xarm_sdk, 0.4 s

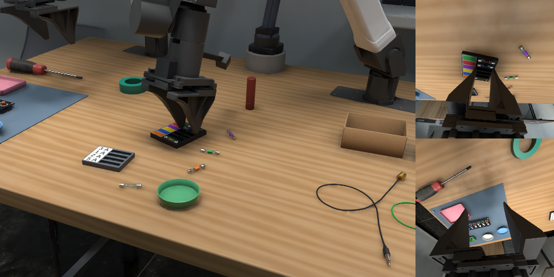R 395 -295 121, 2 2 -100, 0 100 2, 75. L 428 55 22, 26 -4 -97, 15 99 0, 32. Camera 1031 460 366, -76 -46 -46, -53 85 1
right.set_servo_cartesian([395.1, -294.8, 121.0, 178.6, 1.3, 179.8])
right.set_gripper_position(850)
left.set_servo_cartesian([427.7, 54.8, 21.7, -179.8, 15.1, 171.2])
left.set_gripper_position(359)

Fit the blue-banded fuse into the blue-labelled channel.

left.set_servo_cartesian([425.7, 56.1, 26.3, -180.0, 14.5, 171.3])
left.set_gripper_position(351)
